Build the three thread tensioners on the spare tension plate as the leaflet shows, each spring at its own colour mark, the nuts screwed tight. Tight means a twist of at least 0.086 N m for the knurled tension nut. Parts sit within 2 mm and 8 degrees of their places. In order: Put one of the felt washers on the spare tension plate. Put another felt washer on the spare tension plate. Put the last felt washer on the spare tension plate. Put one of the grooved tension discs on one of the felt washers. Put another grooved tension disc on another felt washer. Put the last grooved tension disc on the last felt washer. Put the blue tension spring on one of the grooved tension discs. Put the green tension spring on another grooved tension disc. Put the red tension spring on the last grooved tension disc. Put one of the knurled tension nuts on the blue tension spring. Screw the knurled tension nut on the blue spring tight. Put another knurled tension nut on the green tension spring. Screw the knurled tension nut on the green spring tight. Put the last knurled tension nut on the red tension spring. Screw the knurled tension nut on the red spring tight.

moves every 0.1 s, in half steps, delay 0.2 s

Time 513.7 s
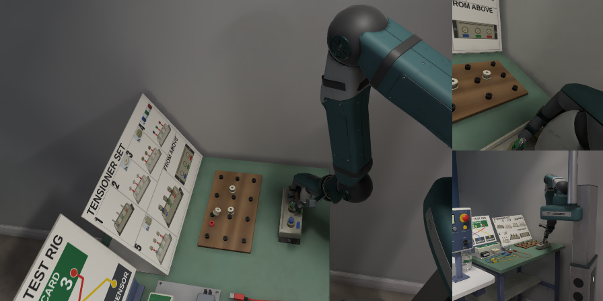C548 R534725397468594490471500596003t516534625i516561626m507544566e550590390

Rt500495500m500500502
Rm500501504
Rm500501504
Rm500499506
hold
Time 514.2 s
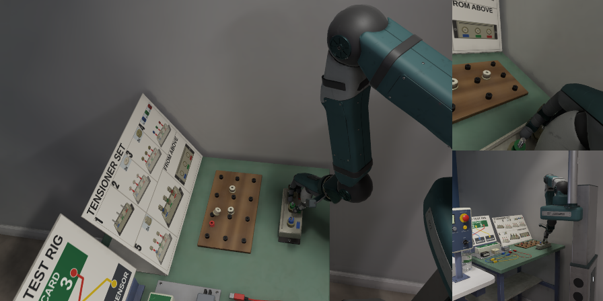C548 R534725397468594490471500596011t515529625i516566626m507545568e550590390

R500496500
R500486500m499500502
R497476501500498500500t500499500
R479466496500494500500m500500501
R459464491500490500500
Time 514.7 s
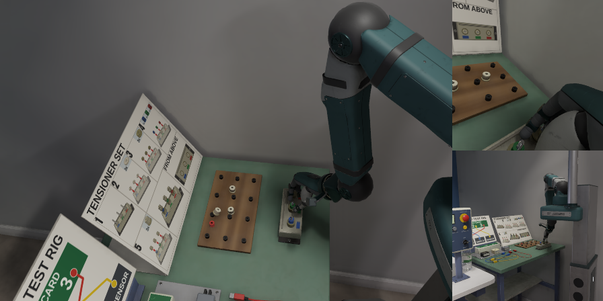C548 R534723397468594490471500596011t515528625i516566626m506543574e550589389

R430474487500484500500
R411486485500480500500
R401496481500478500500
R398502479500478500500
R398508479500480500500
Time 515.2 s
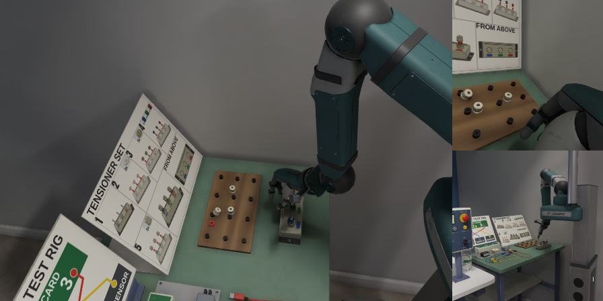C548 R518717394469594487459500591012t515528625i516566626m506543574e546581381

R401512478500482500500
R402518479500484500500
R406520481499486502500
R416522483499488502500
R431522486500490500500
